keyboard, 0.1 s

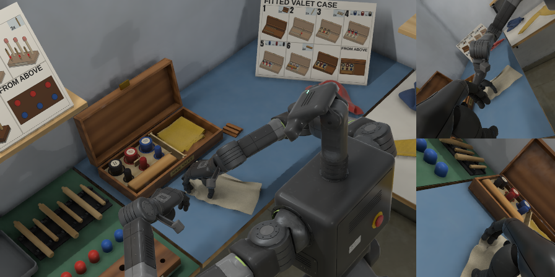R -97 1480 1303, -1 100 2, -90 -2 43, 54, tips 15 12 125, 24 81 125, 6 81 125, -10 40 66, -21 39 59. L -147 1345 1099, 12 97 23, -45 26 -85, 40, tips 15 -19 124, 23 -74 125, 6 -74 125, -10 -40 66, -22 -39 60. Base. Camera 1496, -3 69 72, 100 5 0

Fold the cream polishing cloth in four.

R> f1
